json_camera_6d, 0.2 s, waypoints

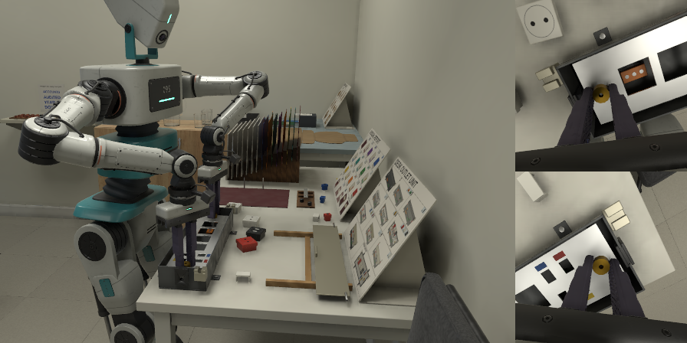R -182 231 1143, -1 97 26, -70 18 -69, 24. L -146 137 1492, -1 96 26, -34 24 -91, 23. Base. Camera 579, 1 -97 -26
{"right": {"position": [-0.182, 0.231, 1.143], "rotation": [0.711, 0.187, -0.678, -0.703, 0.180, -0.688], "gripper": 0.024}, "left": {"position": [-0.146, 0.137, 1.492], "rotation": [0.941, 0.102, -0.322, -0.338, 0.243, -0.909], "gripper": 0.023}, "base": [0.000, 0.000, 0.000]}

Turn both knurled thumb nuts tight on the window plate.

{"right": {"position": [-0.182, 0.231, 1.142], "rotation": [0.339, 0.245, -0.908, -0.941, 0.080, -0.329], "gripper": 0.014}, "left": {"position": [-0.145, 0.136, 1.490], "rotation": [0.698, 0.191, -0.690, -0.716, 0.171, -0.677], "gripper": 0.014}, "base": [0.000, 0.000, 0.000]}
